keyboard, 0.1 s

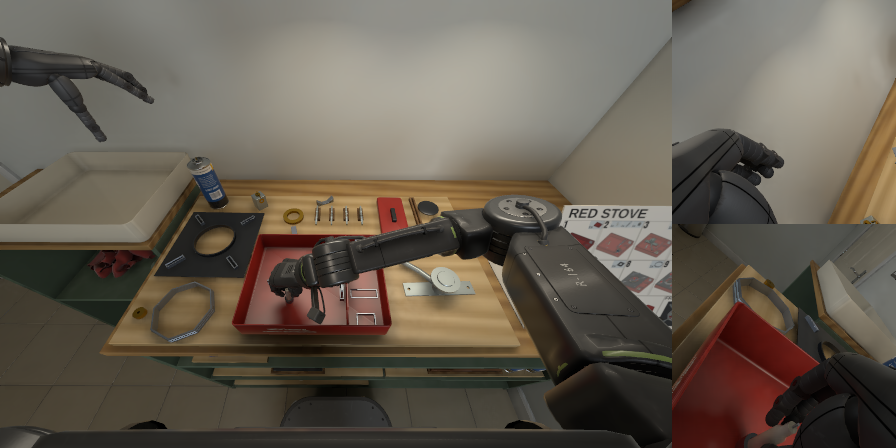R -110 488 227, -8 99 8, -96 -9 26, 13, tips 12 26 104, 20 50 106, 5 52 105, -8 34 55, -18 33 50. L -359 160 390, 16 95 26, -50 31 -81, 81, tips 13 10 103, 18 -89 104, 3 -90 105, -11 -90 102, -24 -88 86. Base. Head 0 48. Camera 568, 0 74 67, 100 0 0

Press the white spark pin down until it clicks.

R> x10
